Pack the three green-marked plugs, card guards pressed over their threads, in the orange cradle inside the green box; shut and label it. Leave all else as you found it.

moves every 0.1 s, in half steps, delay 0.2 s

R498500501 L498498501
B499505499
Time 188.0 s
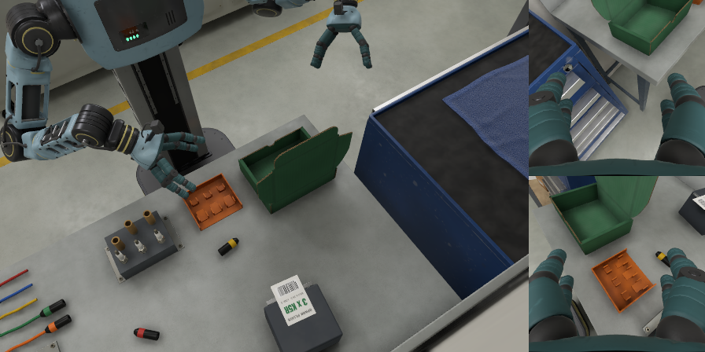C559 R451701376581558490493491401112t519434631i519566631m481566631r481434631e344709402 L541698450492560420406523527112t519566631i519434631m481434631r481566631e494709530

B497517498
B494532496
B491544494
B491549493
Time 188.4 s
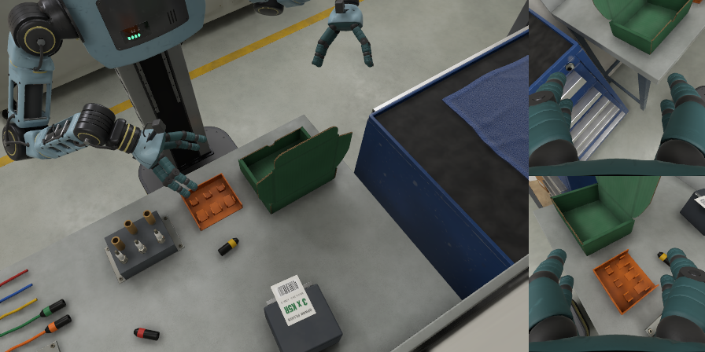C559 R452701378581557490493492401112t519434631i519566631m481566631r481434631e346709405 L543698451492560421407523527112t519566631i519434631m481434631r481566631e496709532

B492545494
R497500497 B494534496
B496518498
hold
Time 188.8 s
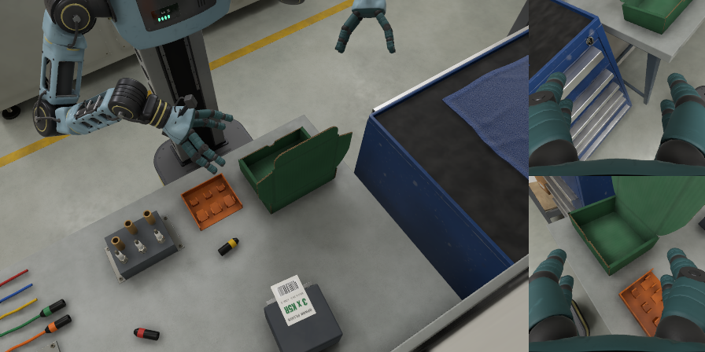C559 R467701393581558488491491401112t519434631i519566631m481566631r481434631e359709419 L559699464489560420407522529112t519566631i519434631m481434631r481566631e512709543

hold
hold
hold
hold
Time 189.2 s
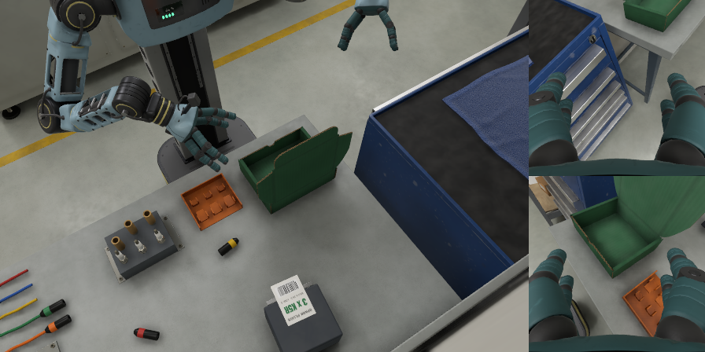C559 R467701393581557488491492401112t519434631i519566631m481566631r481434631e361708422 L559698464490560421407523529112t519566631i519434631m481434631r481566631e515709546

hold
hold
L496498499
hold
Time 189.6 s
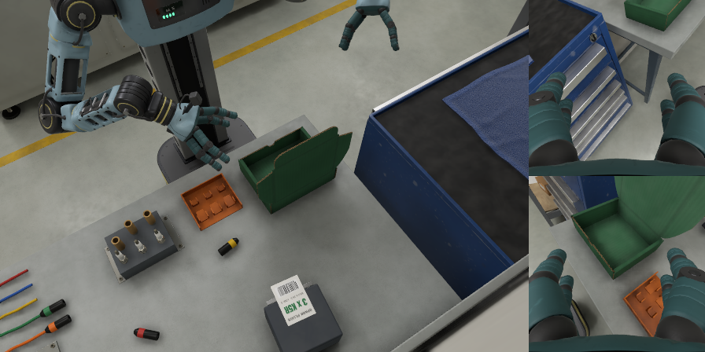C559 R468701393581558488491491401112t519434631i519566631m481566631r481434631e362709422 L560698465490560421407523529112t519566631i519434631m481434631r481566631e515709546

hold
hold
hold
R501496496494500499500
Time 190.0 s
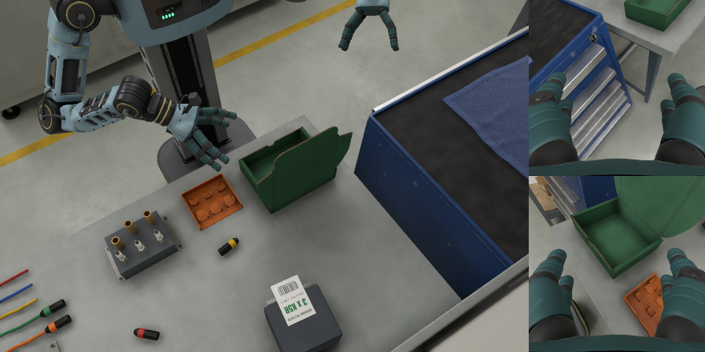C559 R468701393581558488491491401112t519434631i519566631m481566631r481434631e362709422 L560698465490560421407523529112t519566631i519434631m481434631r481566631e515709546

R506490483483500496500
R517478467465498491500e499492487
R525462449443496488500e497486481
R533444436419494484500e496480474
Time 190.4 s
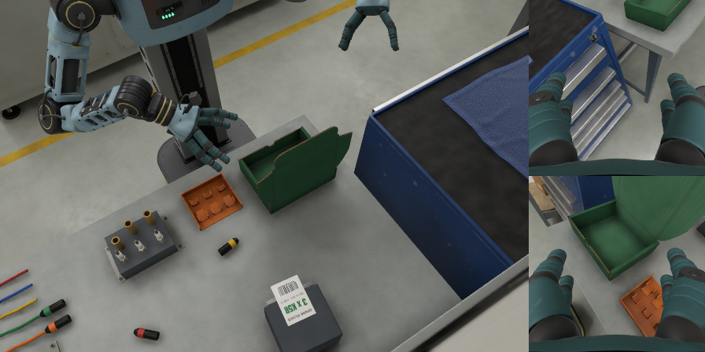C559 R469700392582556484491486401112t519434631i519566631m481566631r481434631e362708422 L560698465490560421407523529112t519566631i519434631m481434631r481566631e515709546

R536424429395492482500e495476470
R540402432372488482500e494472466
R540380448349484485500e493466461
R539362475326480487500e492458457
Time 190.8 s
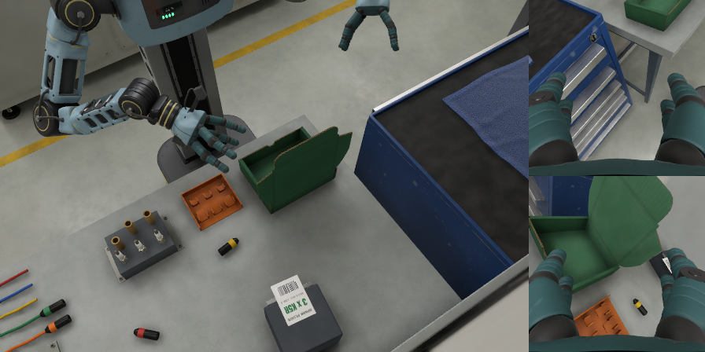C559 R475690380587536465491442419112t519434631i519566631m481566631r481434631e362705418 L560698465490560421407523529112t519566631i519434631m481434631r481566631e515709546

R535354515302476492500e491452454
R532362560283472495500e492444451
R528390604267468499500
R520440633259460506500
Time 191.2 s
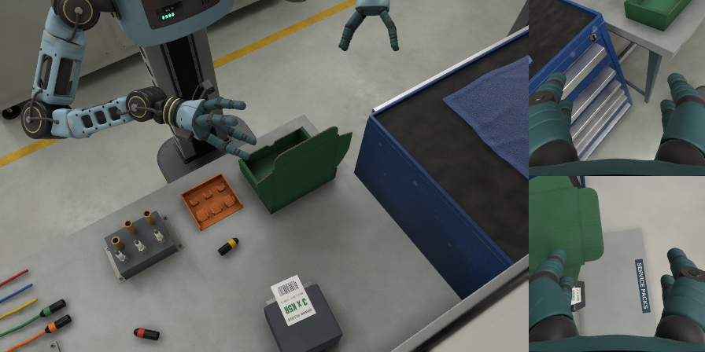C559 R482666376592490463491401507112t519434631i519566631m481566631r481434631e361699410 L560698465490560421407523529112t519566631i519434631m481434631r481566631e515709546

R507506636259454516500e492414449
R488574604264450527500e488410456
R463634548274448544500e488412464
R434666475289450560500e484410471
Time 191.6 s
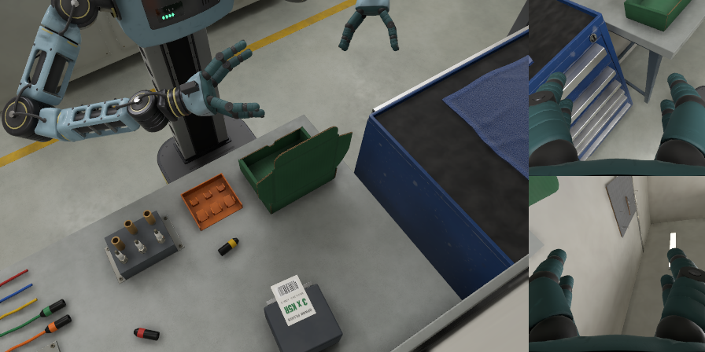C559 R486656398596477517480487597112t519434631i519566631m481566631r481434631e359686401 L560698465490560421407523529112t519566631i519434631m481434631r481566631e515709546

R401672403306454575500e481410479
R368652343327462589500
R340614307350472596500
R321566294374484600500
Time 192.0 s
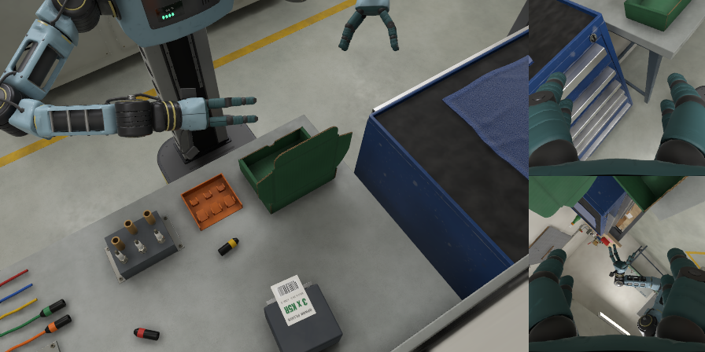C559 R475685394583546532444571542112t519434631i519566631m481566631r481434631e356672396 L560698465490560421407523529112t519566631i519434631m481434631r481566631e515709546

R312522304396494595500e483446502
R316488328416502588500e480450505
R335468362435508577500e486460505
R363460398453512563500e489468503
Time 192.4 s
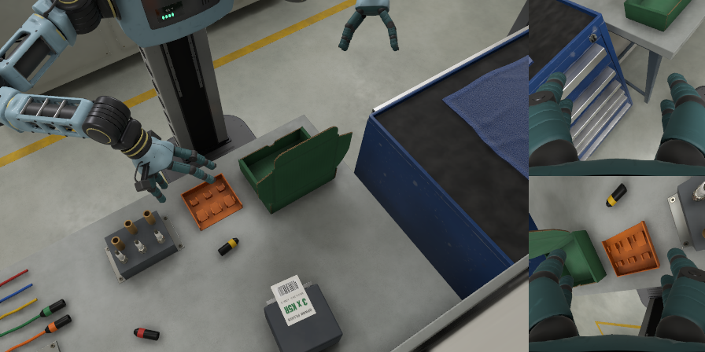C559 R445697360541590486409540490112t519434631i519566631m481566631r481434631e353661396 L560698465490560421407523529112t519566631i519434631m481434631r481566631e515709546

R400464432468512546500e495480503
R437476462481508528500
hold
hold
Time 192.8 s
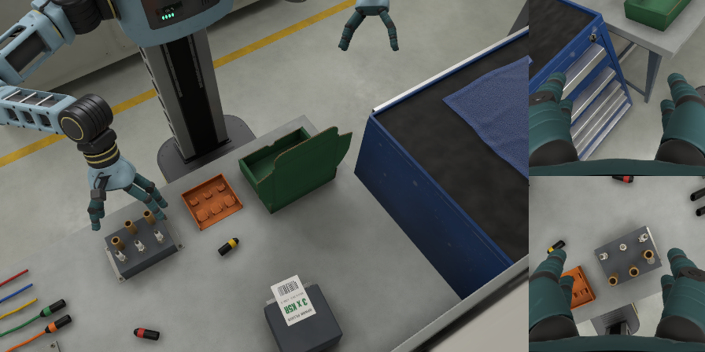C559 R423692343511592462401507488112t519434631i519566631m481566631r481434631e350655397 L560698465490560421407523529112t519566631i519434631m481434631r481566631e515709546

R496498501
hold
hold
hold
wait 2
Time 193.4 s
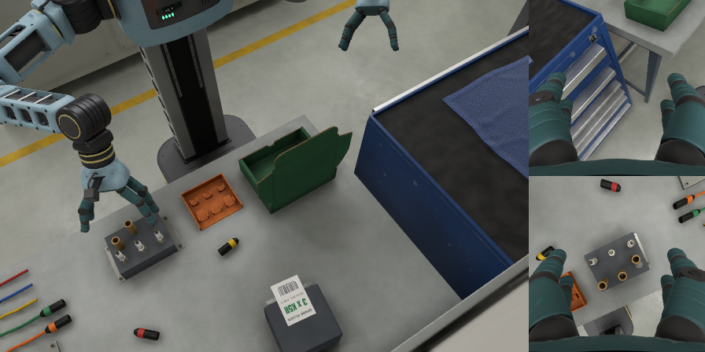C559 R419691341504591458401500490112t519434631i519566631m481566631r481434631e349655398 L560698465490560421407523529112t519566631i519434631m481434631r481566631e515709546

R499498504
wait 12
Rt500508500i500492500m500492500r500508500
Rt500512500i500488500m500488500r500512500
Rt500511500i500489500m500489500r500511500
Rt500511500i500489500m500489500r500511500
Rt500511499i500489500m500489500r500511500
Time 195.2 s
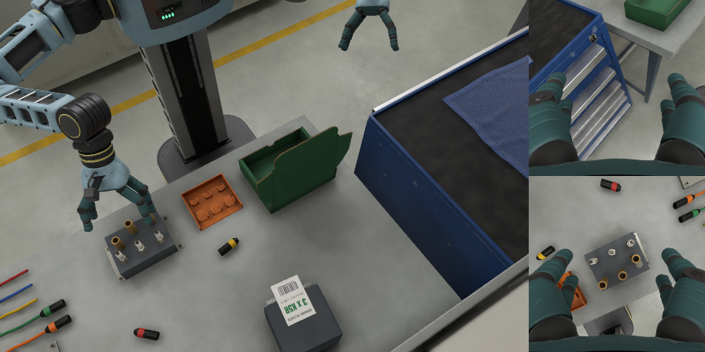C559 R419691341504591458401500490097t519444631i519557632m481557632r481443632e349655398 L560698465490560421407523529112t519566631i519434631m481434631r481566631e515709546

Rt500511495i500489497m500489497r500511497
Rt500512487i500489491m500489491r500511491
Rt500516482i500486484m500486484r500514484
Rt500513486i500485484m500485484r500515484
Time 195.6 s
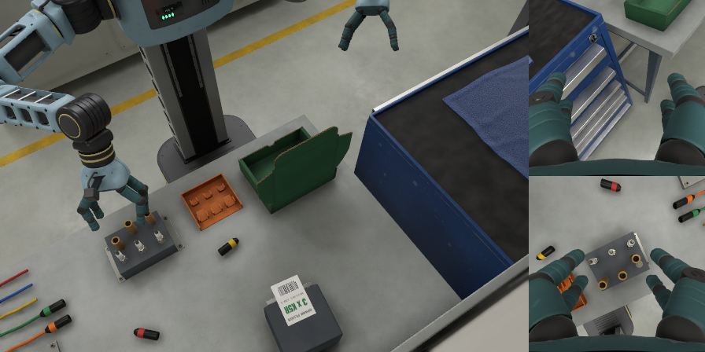C559 R419691341504591458401500490070t519458628i519544630m481544630r481456630e349655398 L560698465490560421407523529112t519566631i519434631m481434631r481566631e515709546

Rt500510490i500488487m500488487r500512487
Rt500508495i500491491m500491491r500509491
Rt500502498i500493495m500492495r500507495
Rt500503499i500498497m500498497r500502497
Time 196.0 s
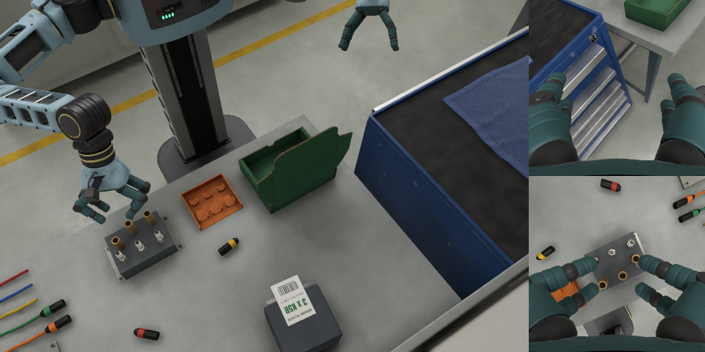C559 R419691341504591458401500490037t519474611i519528613m481528613r481472613e349655398 L560698465490560421407523529112t519566631i519434631m481434631r481566631e515709546

Ri500498499m500498499r500502499
R498500500502502500500t500501499i500498499m500498499r500502499
R494508492506510500500t500502499i500495498m500495498r500505498
R490516483513518497500t500501500i500498500m500499500r500502500
R485526476519528497500
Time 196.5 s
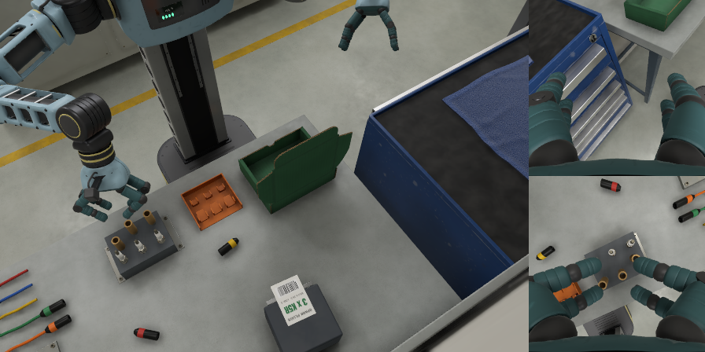C559 R419691341504591458400500490029t519478609i519523609m481523609r481477609e350655398 L560698465490560421407523529112t519566631i519434631m481434631r481566631e515709546

R483532469524534496500
R482536467526536494500
R480536464526538494500
R480536464526538494500
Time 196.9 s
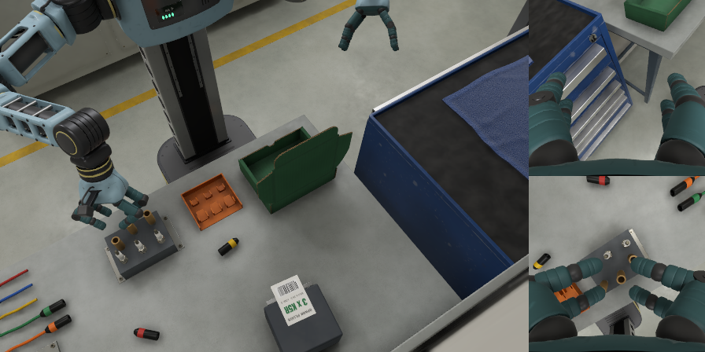C559 R417695337501595467400502504026t519479609i519521609m481521609r481479609e353656395 L560698465490560421407523529112t519566631i519434631m481434631r481566631e515709546

R480538464526540494500
R480538466526540494500
R480536466526538494500
R483530471522532495500
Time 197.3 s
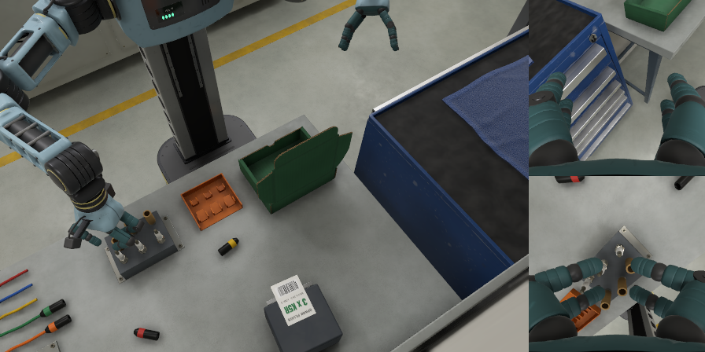C559 R414701331499599484404503527026t519479609i519521609m481522609r481479609e360657392 L560698465490560421407523529112t519566631i519434631m481434631r481566631e515709546

R487524478517524496500
R493514488509514498500
hold
R498500501500502500500
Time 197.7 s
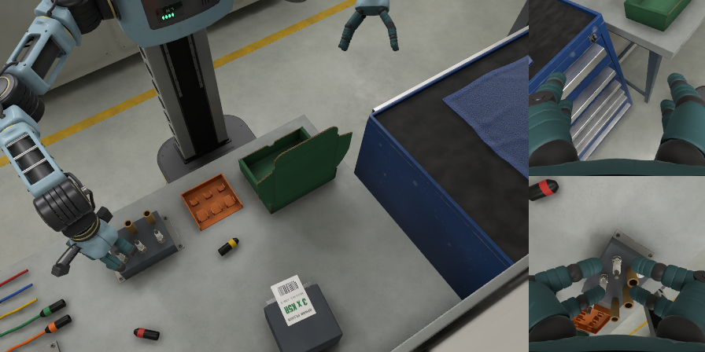C559 R411707326500600498411501546026t519479609i519521609m481522609r481479609e368659390 L560698465490560421407523529112t519566631i519434631m481434631r481566631e515709546

hold
hold
R498538500
R498574500
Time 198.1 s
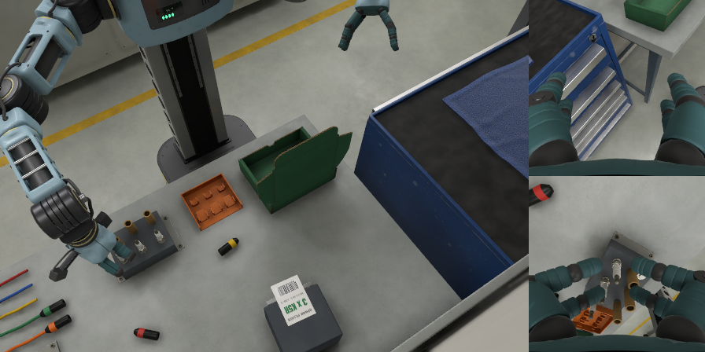C559 R411708325500600500413500549026t519479609i519521609m481522609r481479609e369659389 L560698465490560421407523529112t519566631i519434631m481434631r481566631e515709546

R498588501
R498572501
R500542502
R500518502
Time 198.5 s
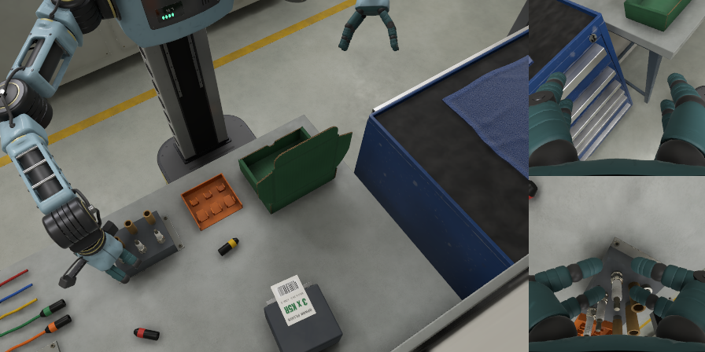C559 R411719325500600501413500549026t519479609i519521609m481522609r481479609e369662389 L560698465490560421407523529112t519566631i519434631m481434631r481566631e515709546

hold
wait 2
Rt500505500i500495500m500495500r500505500
hold
Rt500505500i500495500m500495500r500505500
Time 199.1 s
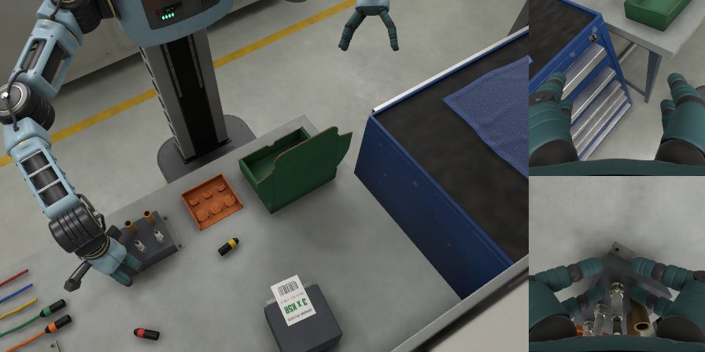C559 R411723325500600500413500549026t519479609i519521609m481522609r481479609e370664390 L560698465490560421407523529112t519566631i519434631m481434631r481566631e515709546

Rt500505500i500495500m500495500r500505500
Rt500505500i500495500m500495500r500505500
Rt500505500i500495500m500495500r500505500
Rt500505500i500495500m500500499r500500499
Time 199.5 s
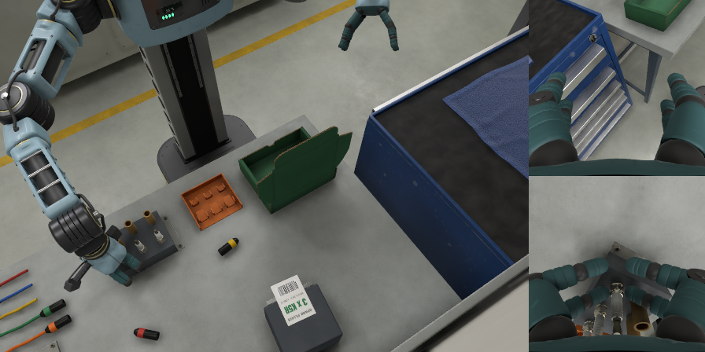C559 R411723325500600500413500549014t519485609i519516609m481516609r481484609e370664390 L560698465490560421407523529112t519566631i519434631m481434631r481566631e515709546

Rt500505500i500495500m500501499
Rt500505500i500495500r500500499
Rt500504500i500495500
Rt500501499i500498498m500496498r500504498
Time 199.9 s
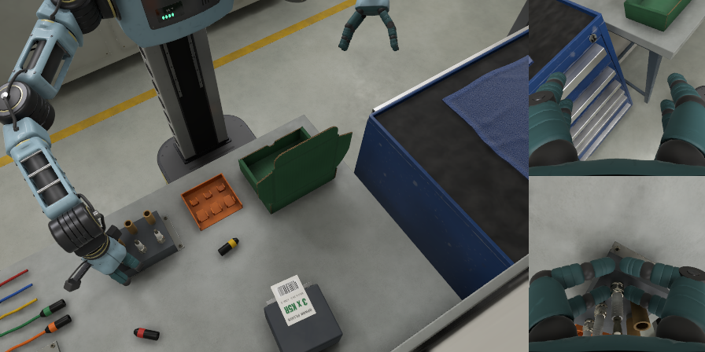C559 R411723325500600500413500549002t519492609i519510609m481515610r481485610e370664390 L560698465490560421407523529112t519566631i519434631m481434631r481566631e515709546

Rt500502497i500496495m500493496r500507496
R500492502t500500499i500499498m500497499r500503499
R499482504m500498499r500502499
R499466504
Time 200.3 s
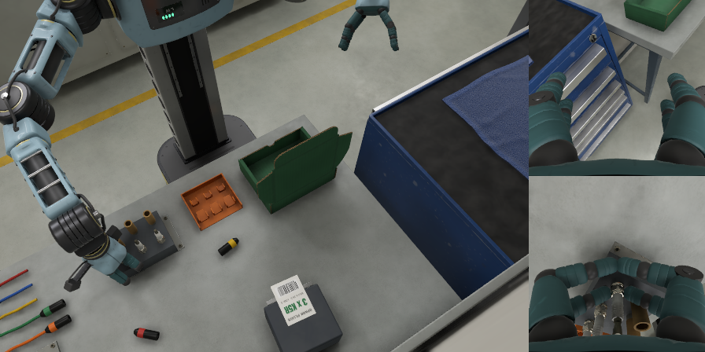C559 R411723325500600500413500549000t519494608i519507608m481515609r481486609e370664390 L560698465490560421407523529112t519566631i519434631m481434631r481566631e515709546

R500454502
R500444502
R500438502
R497434505500504502500
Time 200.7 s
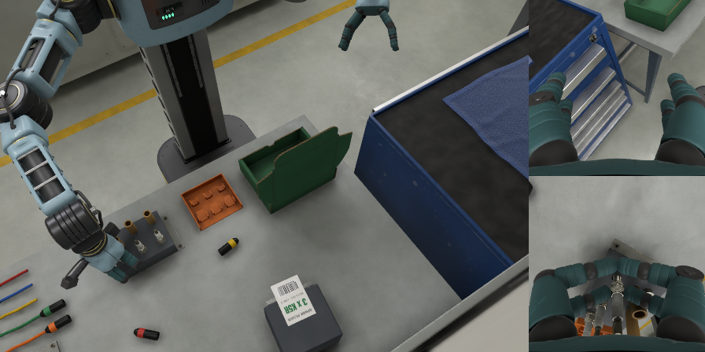C559 R411719325500600500413500549000t519494609i519507608m481515609r481486609e369663390 L560698465490560421407523529112t519566631i519434631m481434631r481566631e515709546

R496428509500508500500
R491436518500516500500
R484454529500524500500
R482472539500532500500
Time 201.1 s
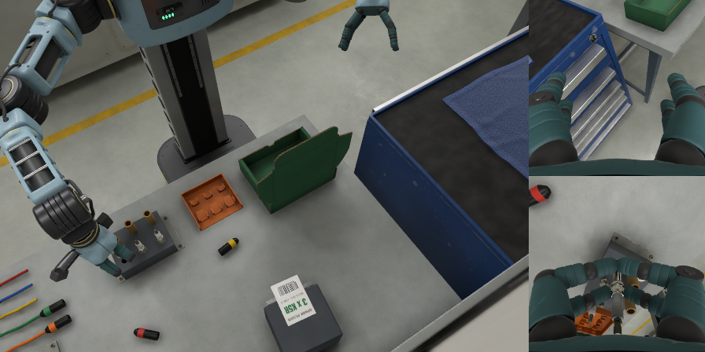C559 R410708325500600500414500550000t519494609i519507608m481515609r481486609e368659389 L560698465490560421407523529112t519566631i519434631m481434631r481566631e515709546

R479484542502536500500
R483490537502530500500
R488494524
R495496511500508500500
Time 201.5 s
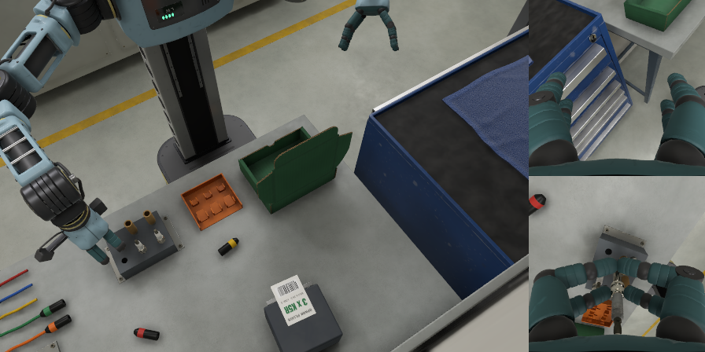C559 R408702331500600499423500564000t519494609i519507608m481515609r481486609e362657391 L560698465490560421407523529112t519566631i519434631m481434631r481566631e515709546

hold
hold
hold
R498506501
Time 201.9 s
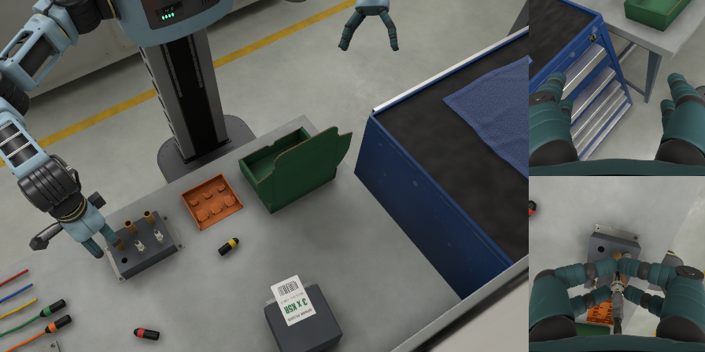C559 R407701333500600500429500570000t519494609i519507608m481515609r481486609e359657393 L560698465490560421407523529112t519566631i519434631m481434631r481566631e515709546

R498512501
R498518501
R499522504
R499524504
R500526502
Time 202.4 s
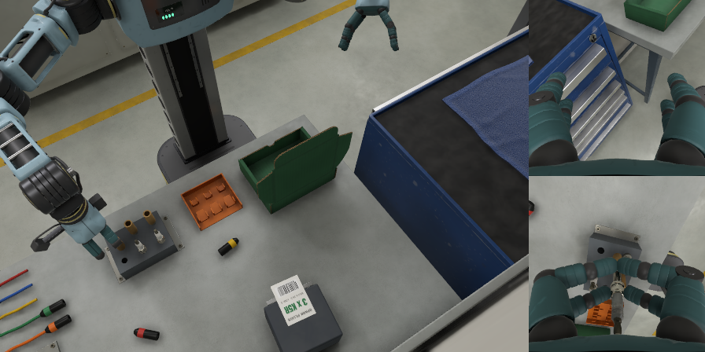C559 R406703333500600500428500570000t519494609i519507608m481515609r481486609e359658393 L560698465490560421407523529112t519566631i519434631m481434631r481566631e515709546

R500530502
R500532502
R500532502
R498526501
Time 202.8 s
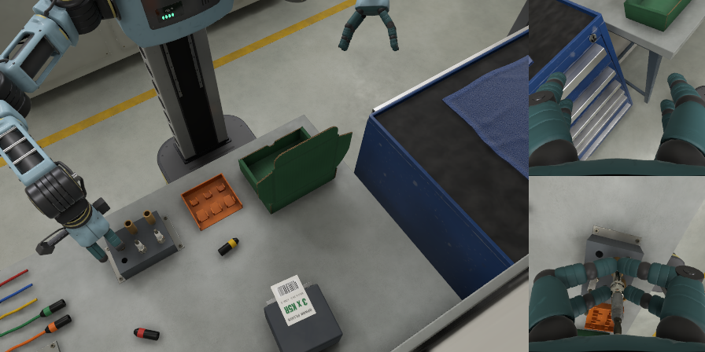C559 R406707334500600500428500570000t519494609i519507608m481515609r481486609e359659393 L560698465490560421407523529112t519566631i519434631m481434631r481566631e515709546

R498518501
R498508501500500498500
hold
R500498502
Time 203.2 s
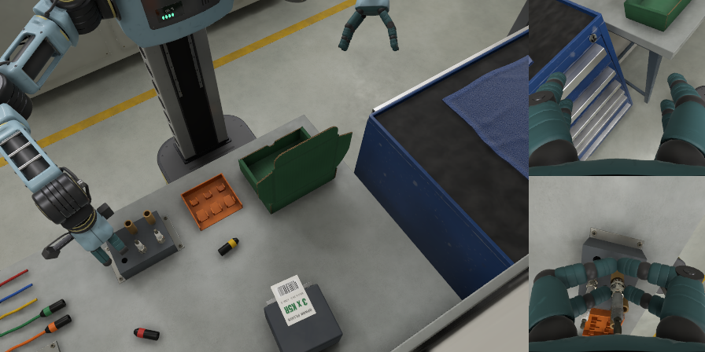C559 R406712333499600500428500570000t519494609i519507608m481515609r481486609e358661393 L560698465490560421407523529112t519566631i519434631m481434631r481566631e515709546

hold
hold
hold
hold
